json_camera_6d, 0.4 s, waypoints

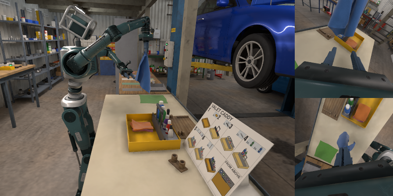R -6 -357 1343, 5 97 24, -67 21 -71, 3. L -140 -176 1535, 51 60 -62, -78 2 -62, 46. Base. Camera 588, 4 -95 -31
{"right": {"position": [-0.006, -0.357, 1.343], "rotation": [0.741, 0.123, -0.660, -0.669, 0.213, -0.712], "gripper": 0.003}, "left": {"position": [-0.140, -0.176, 1.535], "rotation": [0.366, -0.799, -0.477, -0.781, 0.015, -0.624], "gripper": 0.046}, "base": [0.000, 0.000, 0.000]}

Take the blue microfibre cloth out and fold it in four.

{"right": {"position": [-0.006, -0.357, 1.343], "rotation": [0.741, 0.123, -0.660, -0.669, 0.213, -0.712], "gripper": 0.000}, "left": {"position": [-0.144, -0.168, 1.490], "rotation": [0.486, -0.871, -0.072, -0.748, -0.372, -0.549], "gripper": 0.046}, "base": [0.000, 0.000, 0.000]}
